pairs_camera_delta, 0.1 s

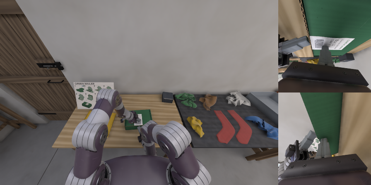R 0 315 816, -38 -47 80, 3 86 51, 0. L 0 250 837, 57 45 69, -7 -81 58, 0. Base. Camera 851, 0 -73 -69

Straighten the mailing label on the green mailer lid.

R: position x=-1 y=-2 z=+1 grip=+1 | L: position x=+1 y=+8 z=-1 rotation rx=-0.9 ry=+0.1 rz=+0.3 | base forward=+0 left=+0 turn_left=+0.0
